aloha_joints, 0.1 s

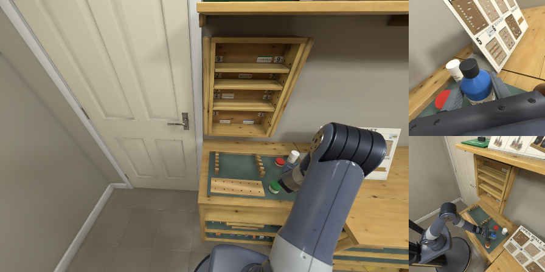R joints 14 48 106 -151 45 -13, 588 -212 952, 76 -54 -36, -58 -81 1, 51. Torso joints 528. Base. Camera 24 175 1563, 73 20 -65, 26 -97 0
[0.248, 0.838, 1.854, -2.643, 0.790, -0.232, 0.46, 0.528, 0.000, 0.000, 0.000]

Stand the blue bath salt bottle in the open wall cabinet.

[0.229, 0.697, 1.868, -2.566, 0.684, -0.331, 0.38, 0.528, 0.000, 0.000, 0.000]
